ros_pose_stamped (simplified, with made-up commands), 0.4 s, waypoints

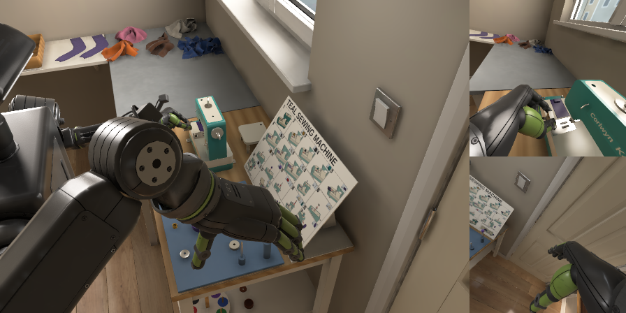R 359 -335 511, 0 0 -100, 100 0 0, 96, tips 15 -12 123, 21 106 124, 4 106 125, -13 107 122, -28 104 102. L 433 526 109, 77 -1 -63, -1 -100 0, 3, tips 15 -34 124, 16 -59 125, 7 -45 63, -10 -43 56, -22 -42 51. Base. Camera 261 -632 930, 22 73 -64, 96 -30 -1
right_pose: {position: {x: 0.3588, y: -0.3346, z: 0.5111}, orientation: {x: -0.708, y: -0.707, z: 0.000, w: 0.000}}
right_gripper: {position: 0.0960}
right_thumb: {thumb_x: 0.0150, thumb_y: -0.0119, thumb_z: 0.1231}
right_index: {index_x: 0.0211, index_y: 0.1056, index_z: 0.1242}
right_middle: {middle_x: 0.0040, middle_y: 0.1062, middle_z: 0.1253}
right_ring: {ring_x: -0.0125, ring_y: 0.1067, ring_z: 0.1216}
right_little: {little_x: -0.0281, little_y: 0.1043, little_z: 0.1022}
left_pose: {position: {x: 0.4327, y: 0.5260, z: 0.1089}, orientation: {x: 0.904, y: -0.003, z: 0.428, w: 0.002}}
left_gripper: {position: 0.0032}
left_thumb: {thumb_x: 0.0152, thumb_y: -0.0339, thumb_z: 0.1239}
left_index: {index_x: 0.0159, index_y: -0.0589, index_z: 0.1254}
left_middle: {middle_x: 0.0066, middle_y: -0.0454, middle_z: 0.0629}
left_ring: {ring_x: -0.0100, ring_y: -0.0430, ring_z: 0.0557}
left_little: {little_x: -0.0218, little_y: -0.0415, little_z: 0.0508}
base: {forward: 0.0000, left: 0.0000, turn_left: 0.000}

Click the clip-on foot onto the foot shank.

right_pose: {position: {x: 0.3595, y: -0.3348, z: 0.5108}, orientation: {x: -0.708, y: -0.707, z: 0.000, w: 0.001}}
left_pose: {position: {x: 0.4782, y: 0.5175, z: 0.0932}, orientation: {x: 0.904, y: -0.003, z: 0.428, w: 0.003}}
left_gripper: {position: 0.0000}
left_thumb: {thumb_x: 0.0184, thumb_y: -0.0544, thumb_z: 0.1166}
left_index: {index_x: 0.0194, index_y: -0.0386, index_z: 0.1170}
left_middle: {middle_x: 0.0065, middle_y: -0.0446, middle_z: 0.0636}
left_ring: {ring_x: -0.0103, ring_y: -0.0426, ring_z: 0.0558}
left_little: {little_x: -0.0212, little_y: -0.0411, little_z: 0.0511}
